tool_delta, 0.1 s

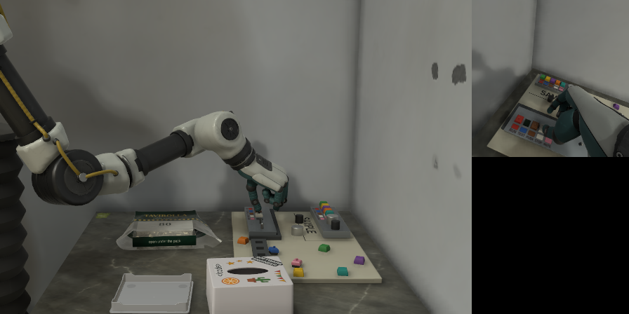R 72 359 1273, 0 93 37, 100 0 1, 13, tips 11 27 124, 16 66 126, 6 44 74, -10 40 66, -21 39 59. Camera 411, 0 19 98, 100 -1 0

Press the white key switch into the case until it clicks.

R500500490497501506501t503500500i500501500m500500500r500500500l501500500
